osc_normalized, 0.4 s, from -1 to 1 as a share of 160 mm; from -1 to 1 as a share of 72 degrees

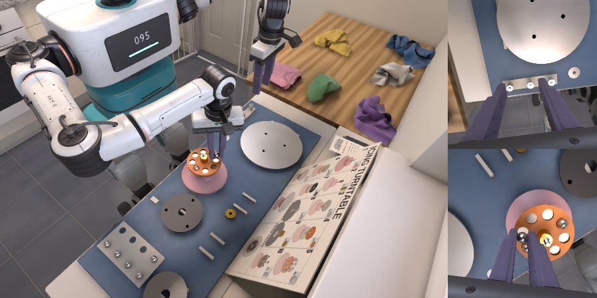R 428 -11 124, 0 0 -100, -67 -75 0, 17. L 380 269 186, 0 0 -100, 6 -100 0, 50. Base. Camera 735 -376 746, -38 49 -78, 76 65 4

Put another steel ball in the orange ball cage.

[0.002, -0.003, -0.086, 0.000, 0.000, 0.000, 0.50, 0.000, 0.000, 0.000, 0.000, 0.000, 0.000, 0.22, 0.000, 0.000, 0.000]
